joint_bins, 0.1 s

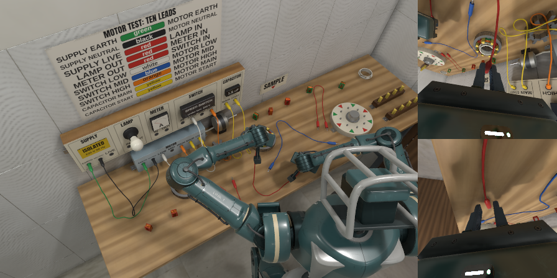R joints 91 8 -110 105 60 -96 136, 440 -40 28, 47 -33 -82, 57 82 -1, 26. L joints 131 56 -123 126 81 -55 51, 466 181 198, 54 -21 -82, 37 93 1, 12. Torso joints 366. Base. Camera -273 408 1288, 56 -2 -83, -4 -100 -1

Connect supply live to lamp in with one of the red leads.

127 128 128 126 128 128 128 60 128 128 128 128 128 128 128 0 128 128 128 128
